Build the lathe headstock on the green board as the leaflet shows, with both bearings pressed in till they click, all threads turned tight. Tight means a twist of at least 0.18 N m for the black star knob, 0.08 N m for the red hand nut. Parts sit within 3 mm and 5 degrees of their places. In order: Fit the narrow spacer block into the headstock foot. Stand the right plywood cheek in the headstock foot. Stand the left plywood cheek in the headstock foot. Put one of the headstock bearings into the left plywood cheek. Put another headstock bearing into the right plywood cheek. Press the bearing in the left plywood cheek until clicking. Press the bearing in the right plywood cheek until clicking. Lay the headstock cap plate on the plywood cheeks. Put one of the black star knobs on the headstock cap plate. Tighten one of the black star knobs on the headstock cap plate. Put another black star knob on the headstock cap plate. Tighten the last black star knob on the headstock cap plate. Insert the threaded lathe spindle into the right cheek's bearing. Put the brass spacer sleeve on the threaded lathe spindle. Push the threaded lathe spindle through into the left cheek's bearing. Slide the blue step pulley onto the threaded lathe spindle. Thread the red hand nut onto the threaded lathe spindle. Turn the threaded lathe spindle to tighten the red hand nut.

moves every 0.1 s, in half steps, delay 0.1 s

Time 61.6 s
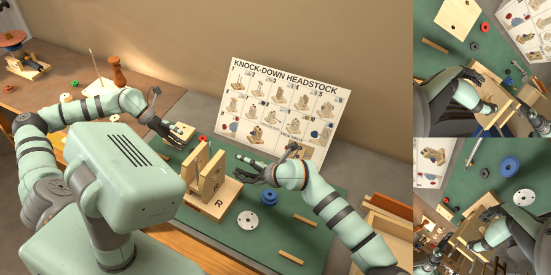C547 R521685388417500556500600500055t513506604i520573606m506573605e588667297 L478685416583503444494401487054t513494605i520427605m505427606e373659404

L470498519
L453498528
L440498530
L436496533
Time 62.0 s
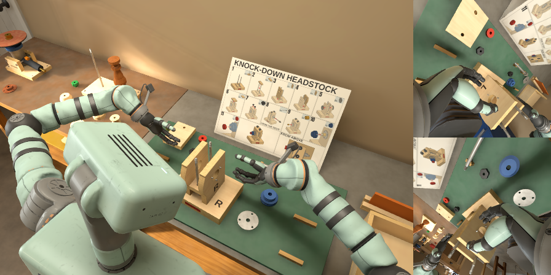C547 R521685389417500556500600500055t513506604i520573606m506573605e588667297 L472686420583503444494401487054t513494605i520427605m505427606e369658402

L438496534
L449498526
L464498518
L482498509
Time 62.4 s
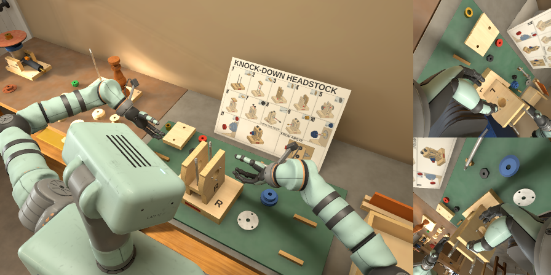C547 R521685389417500556500600500055t513506604i520573606m506573605e588667297 L458686427583503444494401487054t513494605i520427605m505427606e364655399

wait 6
L501496498
hold
hold
hold
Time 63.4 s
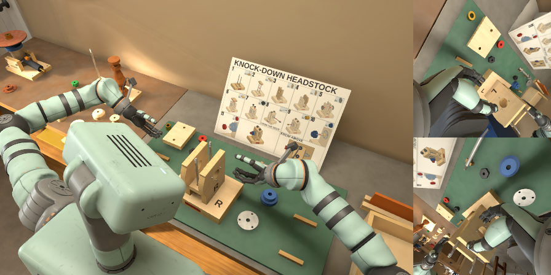C547 R521685389417500556500600500055t513506604i520573606m506573605e588667297 L457686429583503444494401487054t513494605i520427605m505427606e364655398

B500496500
B500483500
B500468500
B501458500
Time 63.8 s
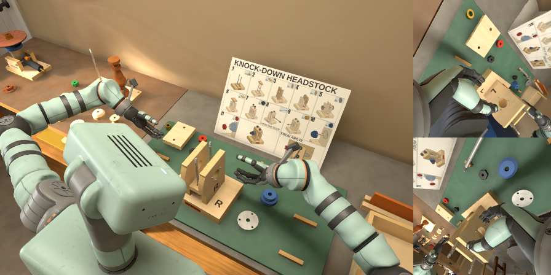C547 R523685387417501556501600500055t513506604i520573606m506573605e591667296 L459686427583502444494401487054t513494605i520427605m505427606e367655397

L515492488 B501456500
B500462500
B500476500
hold
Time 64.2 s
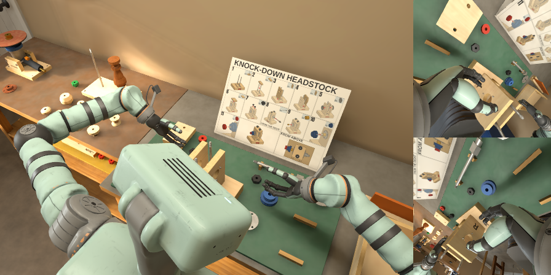C547 R543685377417499556499600500055t513506604i520573606m506573605e606667287 L479685416583504444495401486054t513494605i520427605m505427606e382655388

hold
hold
hold
hold
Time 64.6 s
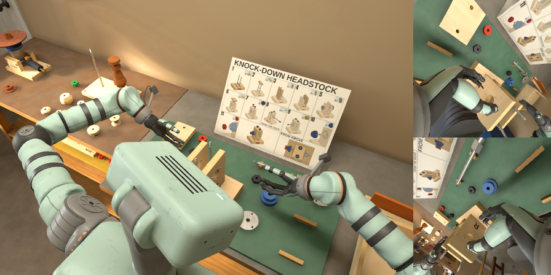C547 R539685378417500556500600500055t513506604i520573606m506573605e608667286 L475686418583502444494401487054t513494605i520427605m505427606e384655387

hold
hold
hold
hold
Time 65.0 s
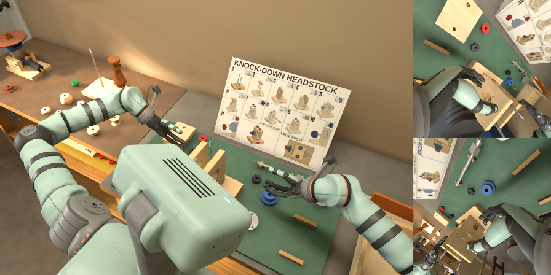C547 R542685377417500556500600500055t513506604i520573606m506573605e608667286 L477686417583503444494401487054t513494605i520427605m505427606e384655387

hold
R514504498491510487500t500495500i500504500m500504500 L505476482511496505500t500504500i500496500m500495500
R530512497480522472500t500490500i500510500m500510500 L509454464522494509500t500510500i500490500m500490500
R542518497471534461500t500489500i500510500m500510500 L515430452533490514500t500511500i500489500m500489500
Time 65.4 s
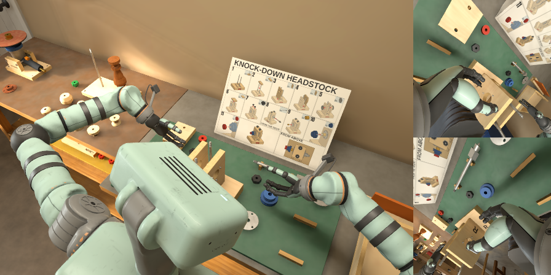C547 R543687378420509560507600495059t513504604i520575606m506575605e608665286 L477683415584508446497402481058t513496605i520425605m505425606e383653386

R551522501465542449500m500507500 L527416442542488519500
R554524505463546445500 L539414441546486521500
R554526509463546445500 L548420444544486520500
R555526512461546444500 L559430445545486518500
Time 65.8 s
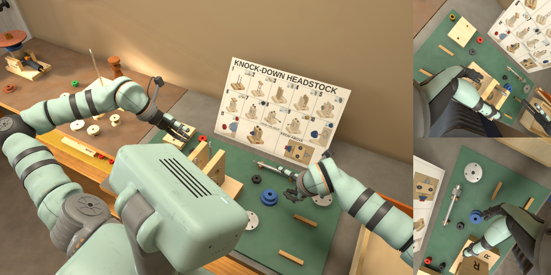C547 R555693379453550573535586464077t513494604i520584606m506584605e607651293 L484667404585536461514414452078t513506605i520415605m505416606e381640382

R555528512462546443500 L568444445546486519500
R553528511462546443500 L573464443548484520500
R551528510462548443500 L580484439550484521500
R551530510462548443500 L581510438548486520500
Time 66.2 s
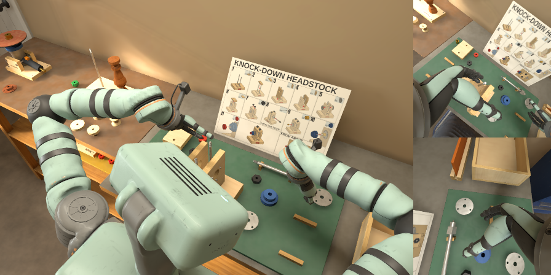C547 R567700382498577564547557433077t513494604i520584606m506584605e597641312 L498658394581556484531435430078t513506605i520415605m505416606e399635394

R553532511461546444500 L573534438545486518500
R553536511459546444500 L565558443541488516500
R553534511461544444500 L556576446536490514500e666454469
R542526510470536453500 L546586449531490513500e657454451
